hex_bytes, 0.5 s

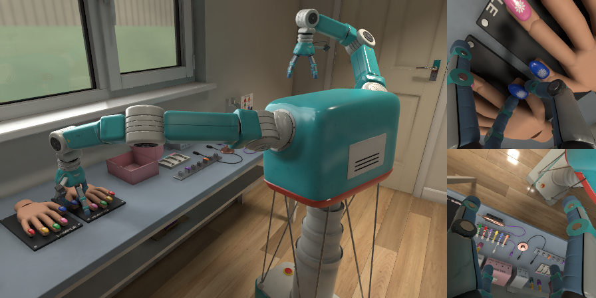R 329 188 1310, 0 100 0, -82 0 -57, 126, tips 0 -73 123, 72 0 123, 0 72 123, -72 0 123. L -473 517 837, -13 99 8, -62 -2 -79, 17, tips 0 15 122, 83 0 119, 0 -15 122, -76 0 121. Base. Camera 560, 0 37 93, 100 0 0

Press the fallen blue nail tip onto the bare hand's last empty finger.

8008008008008008000008008008008008008008008008008008008007EC805795800800800CF88008008008608007B98007FF80674F80078E800800800
